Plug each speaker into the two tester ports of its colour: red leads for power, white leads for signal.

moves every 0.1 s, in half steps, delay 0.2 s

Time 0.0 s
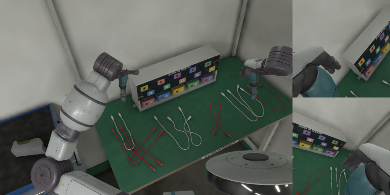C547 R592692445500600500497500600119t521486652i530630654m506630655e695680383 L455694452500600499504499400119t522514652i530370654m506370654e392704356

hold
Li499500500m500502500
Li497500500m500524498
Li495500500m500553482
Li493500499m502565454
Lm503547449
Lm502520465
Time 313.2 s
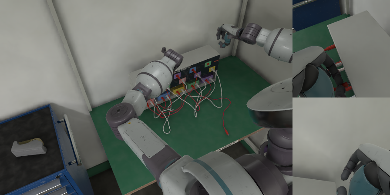C547 R587713558468590530491466594007t524539633i526578635m509554593e693678440 L501750509526588540583459538000t526454633i528431636m509444578e459686398

Lt502491495i501510494m500500499
Lt502493496i501508495
Lt502493497
hold
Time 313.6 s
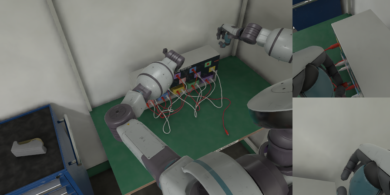C547 R587713558468590530491466593007t524539633i526578635m509554593e693678440 L503750506526588540583459538000t526454633i527431636m509444578e458687397

hold
hold
hold
hold
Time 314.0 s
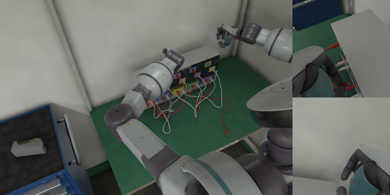C547 R587713558468590530491466593007t524539633i526578635m509554593e693678440 L503750506526588539583459538000t526455634i527432636m509444578e458687397

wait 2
L498500502504502501500
L497500504506502503500
L495500505509502505500
L495498507509502505500
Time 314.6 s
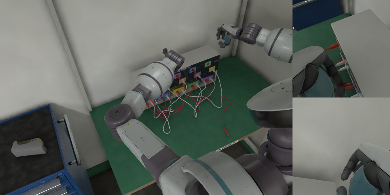C547 R587713558468590530491466594007t524539633i526578635m509554593e693678440 L503750507526588540583459537000t526455634i527432636m509444578e458687397

L495500509
L497500510504500501500
L497500508
L495500505t501491496m500500501
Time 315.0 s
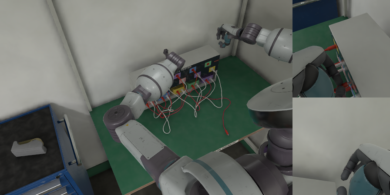C547 R587713558468590530491466593007t524539633i526578635m509554593e693678440 L502750508524586544585459534000t526455634i527432636m509444578e457687396

Lt502490495i502510494
L497500506t502488494i502512493
Lt503487493i503513492
Lt503485492i503515491
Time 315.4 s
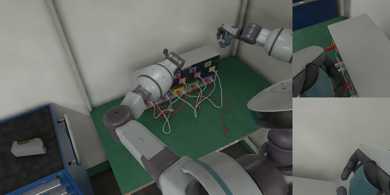C547 R587713558468590530491466593007t524539633i526578635m509554593e693678440 L501750509524586545585459533000t525454633i527431636m509444578e457687396

L498500502t503484492i503516490
L503498496i501517489
L508498487
L508498487
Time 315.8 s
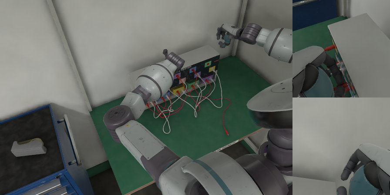C547 R587713558468590530491466593007t524539633i526578635m509554593e693678440 L501750509524586545585459534000t525454633i529431636m509444578e457687396

Lt503488494i502513492
Lt502492496i500510494m500500499
Lt502493497i498509495
Li496508495
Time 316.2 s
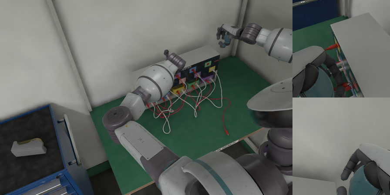C547 R587713558468590530491466593007t524539633i526578635m509554593e693678440 L502750507524586546585459533000t525454633i531432636m509444578e456688395

Li500508495
L500500500
hold
L500500500498500500500
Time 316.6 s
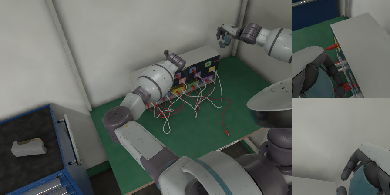C547 R587713558468590530491466594007t524539633i526578635m509554593e693678440 L502750507524586545585459533000t526455634i527432636m509444578e456688395

L498500502496500499500
L497500506494500497500
L497500508492500497500
L497500508492500497500
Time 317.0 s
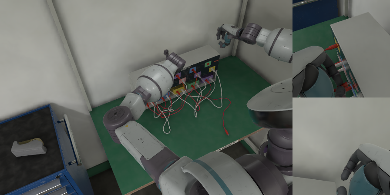C547 R587713558468590530491466593007t524539633i526578635m509554593e693678440 L502750507524586544585459534000t526455634i527432636m509444578e456688396

L497498508
L497500508e503492505
L497500506
L497500506t502490495i502509494m500500501
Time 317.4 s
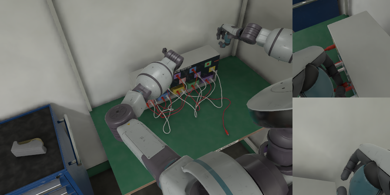C547 R587713558468590530491466593007t524539633i526578635m509554593e693678440 L502750509526588540584459536000t526455634i527432636m509444578e458687397

Lt502489494i502511493
Lt502487493i502512492
L497500504t503486493i503514492
Lt503484491i504515490
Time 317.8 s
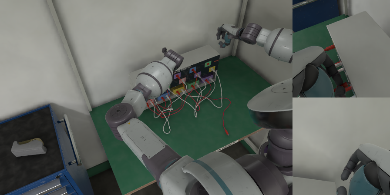C547 R587713558468590530491466593007t524539633i526578635m509554593e693678440 L501750509526588540584459536000t525455634i527431636m509444578e459686398

Lt503483491i504516490
hold
L497500506
hold
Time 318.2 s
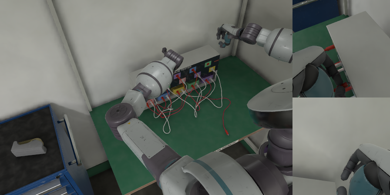C547 R587713558468590530491466593007t524539633i526578635m509554593e693678440 L501750509525588540584459536000t525454633i527431636m509444578e459686398

hold
L497500506
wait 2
L497500504
L500500500
L503500494
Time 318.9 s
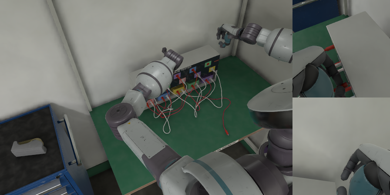C547 R587713558468590530491466593007t524539633i526578635m509554593e693678440 L501750509525588540584459536000t525454633i527431636m509444578e459686398

L506502487
L511500477t502487493i503513492
L512498473500498500500t502491496i502509495m500500499
L514496472502496500500t501493496i501508495
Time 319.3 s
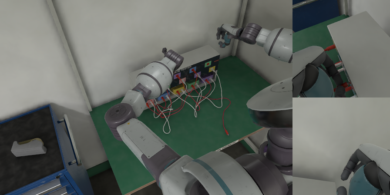C547 R587713558468590530491466594007t524539633i526578635m509554593e693678440 L502750508525588540584459536000t525454633i527431636m509444578e458686397

L514498472502496500500t501493497i500508495
L512500475502496500500e489500492
L508498483
hold
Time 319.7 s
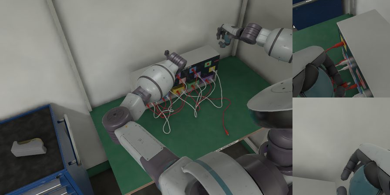C547 R587713558468590530491466593007t524539633i526578635m509554593e693678440 L505750502524587542583459537000t525455633i527432636m509444578e455688395

hold
L500500500
hold
hold
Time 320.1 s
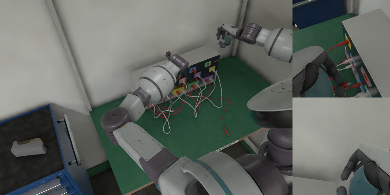C547 R587713558468590530491466594007t524539633i526578635m509554593e693678440 L506750500524587543583459538000t525455633i528432636m509444578e454688394

L495502509500498500500
L489504519502496502500
L486508530504496503500
L485508534
L486504528502498500500
